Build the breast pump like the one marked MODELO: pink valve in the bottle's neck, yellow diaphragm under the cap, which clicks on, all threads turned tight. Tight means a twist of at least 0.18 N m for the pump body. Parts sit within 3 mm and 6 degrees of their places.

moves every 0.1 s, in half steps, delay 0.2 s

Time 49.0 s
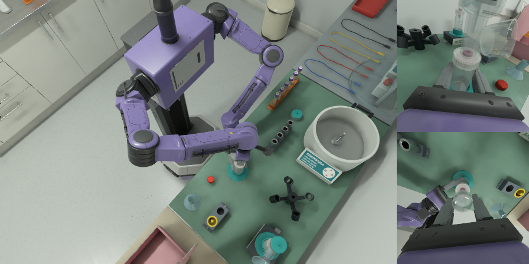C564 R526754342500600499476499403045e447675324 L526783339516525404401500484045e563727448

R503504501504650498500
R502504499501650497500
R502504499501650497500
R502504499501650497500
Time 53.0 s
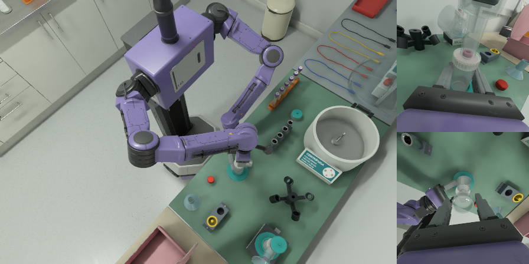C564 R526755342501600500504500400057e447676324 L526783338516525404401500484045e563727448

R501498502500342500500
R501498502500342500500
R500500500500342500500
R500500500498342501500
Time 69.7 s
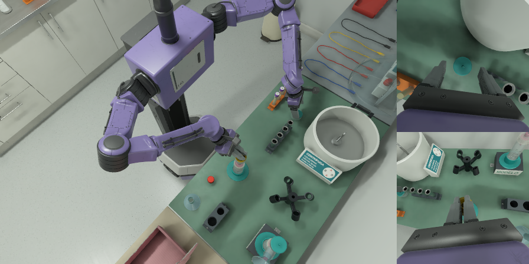C564 R528749341562573472459500409011e426674320 L603786413535593485462500408076e575699496

hold
hold
R500502500500500500540
R500502500500500500540
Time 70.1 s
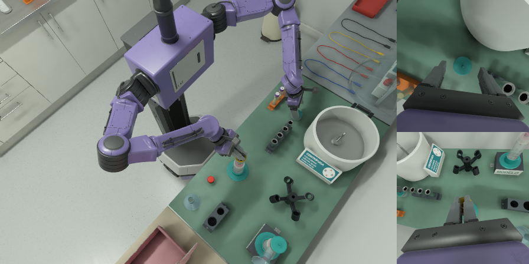C564 R528749341563573472459500409011e426675320 L603786413535593485462500408076e575699496

R500502500500500500535
hold
R498498501 L500498500500502500500
R489482505 L502494499499514498500
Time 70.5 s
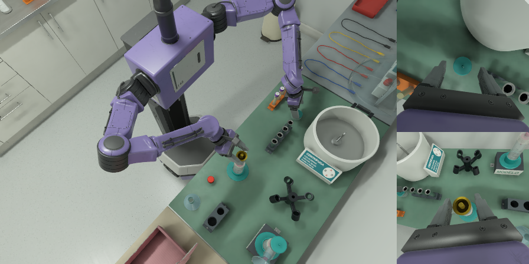C564 R528749341563573472459500409054e426675320 L603786413535593485462500408076e575699496

R475464509 L502488499497528497500
R463448510500504500500 L502478499492552497500
R454444505500508500500 L502468499489574496500
R452458484500516500500 L505462502487592495500
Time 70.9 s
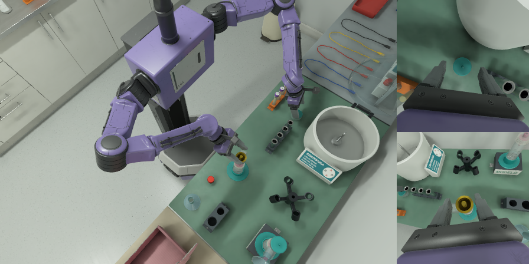C564 R526746342562573472459500409054e424674321 L603785413534592482454499411076e575698498

R451480458501526502500 L507462506484604494500
R453510431501534502500 L510478509483608492500
R451534419501542502500 L511494510483606492500
R446558417501546502500 L509514511483604492500
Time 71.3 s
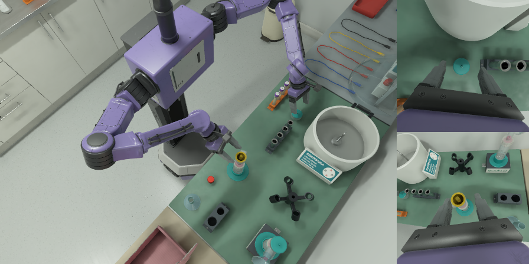C564 R519740339560573467451500413054e416673322 L604780413522590462419496442076e572698507

R438576422501550502500 L507524510483600492500
R429586433501552502500 L503526507484592494500
R419592444501554502500 L500526504487578495500
R404592450501558502500 L497520503489560496500
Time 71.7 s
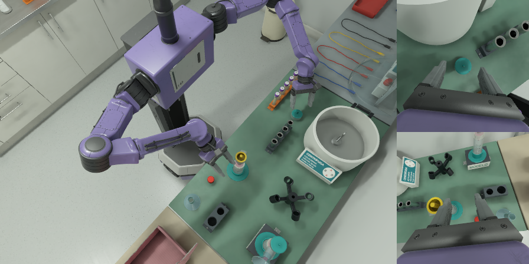C564 R511749326550574454432500427054e412676321 L605782415501586449400497493076e570700512

R388592453501562502500 L496514502492544497500
R375588454501564502500
R370584456501564502500 L498502501497514499500
R377574462501558502500
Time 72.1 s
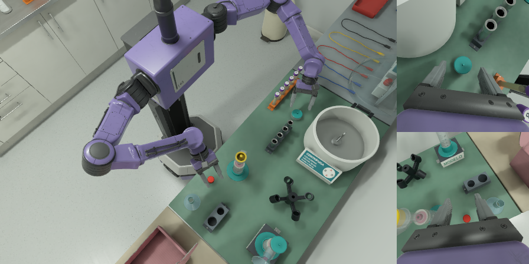C564 R496763318533575442413500451054e411681319 L605785416486583447403499525076e571703509

R390564467501552502500e474528500
R413550475501540502500
R435536480501530502500
R458522490500520500500
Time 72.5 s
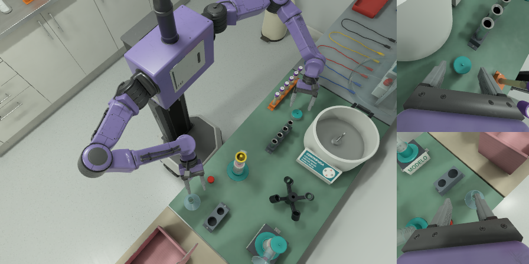C564 R478774312514575436402500479054e406687319 L605785416484583446404500528076e571704508

hold
hold
hold
hold
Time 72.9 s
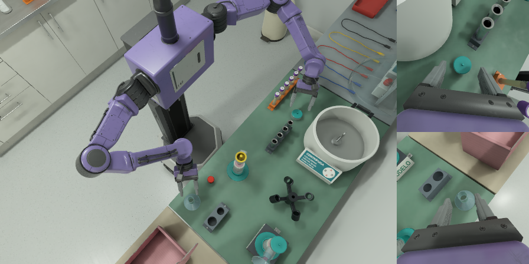C564 R471778310507575435401500490054e404689319 L605785416484583446404500528076e571704508

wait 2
L497516493
L494532485
L491552475
L491558469499500498500
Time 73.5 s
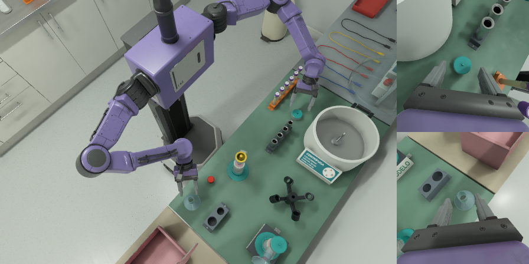C564 R471778311507575435400500490054e404689319 L605786415484583446404500528076e571704508

L492556471
L491544475
L495528485
hold
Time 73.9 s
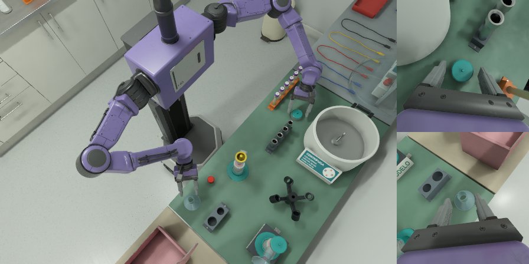C564 R471778311507575435400500490054e404689319 L603794411484583446404500529076e573707503

hold
L500502500
hold
hold
hold
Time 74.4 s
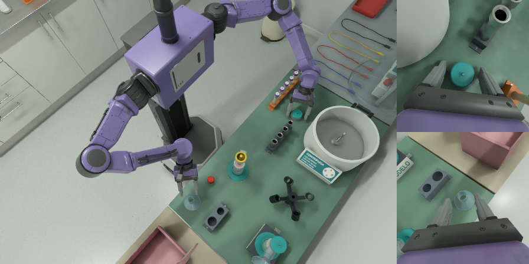C564 R471778311507575435400500490054e404689319 L603797410484583446404500528076e574709501

L500500500500500500469
hold
hold
hold
L500488500
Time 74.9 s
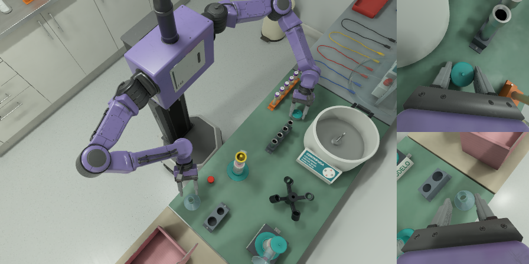C564 R471778311507575435400500490054e404689319 L603797410484583446404500528051e574709501

L498466501
L492436492500502500500
L479404483500504500500
L468382471500506500500
L457368462500506500500
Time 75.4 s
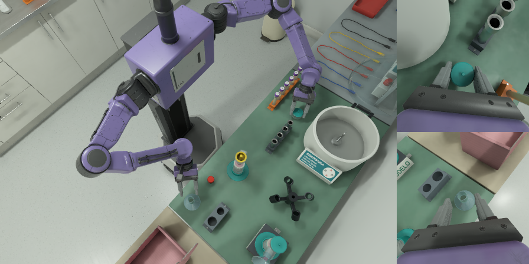C564 R471778311507575435400500490054e404689319 L603792409484583446404500529051e573707502

L454366459500506500500
L454372459501506502500
L454380459501506502500
L454390459501506502500
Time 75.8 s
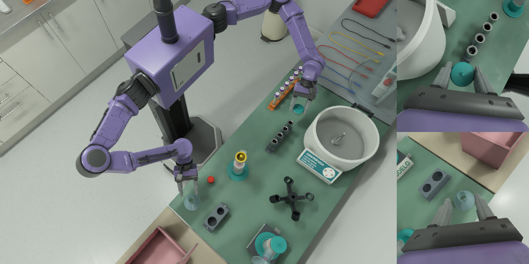C564 R471778311507575435400500490054e404689319 L596772404483583447405501531051e573700505

L450400456500506500500
L449410453500506500500
L445420450500506500500e504474474
L442430447e505476467
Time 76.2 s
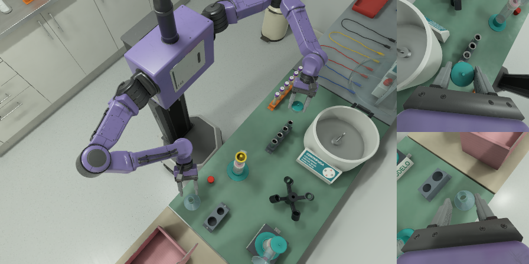C564 R471778311507575435400500490054e404689319 L589755397481583447406500534051e572694504

L437442445500504500500e506478463
L432452438500504500500
L427462434500506500500
L423472429500506500500
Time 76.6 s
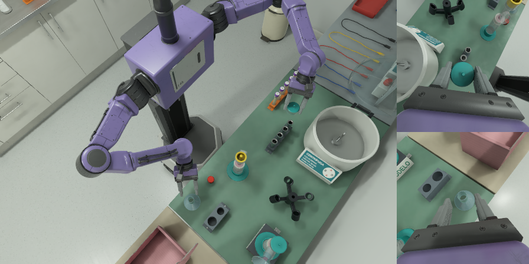C564 R471778311507575435400500490054e404689319 L581745389480583448407500536051e573690500

L416482423500506500500
L406492414500506500500
L396496406500506500500
L388498398498506501500
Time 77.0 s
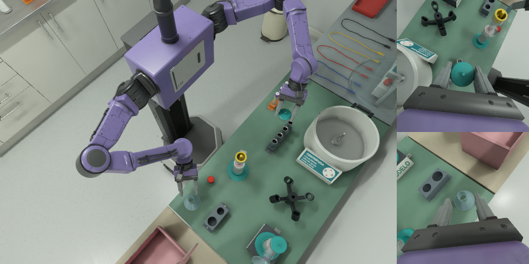C564 R471778311507575435400500490054e404689319 L569740378478583449408500539051e574686491

L385500395498506501500
L385500395498506501500
L392500403498506501500
L403500412498506501500
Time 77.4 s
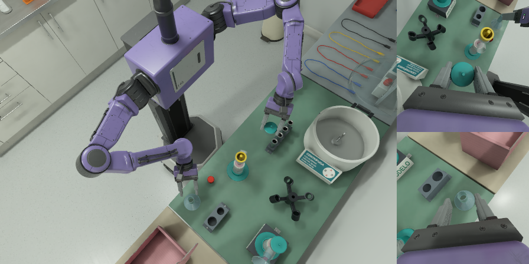C564 R471778311507575435400500490054e404689319 L552740363477583450409500542051e574683475

L419500429
L438500444500504500500
L457500462
hold
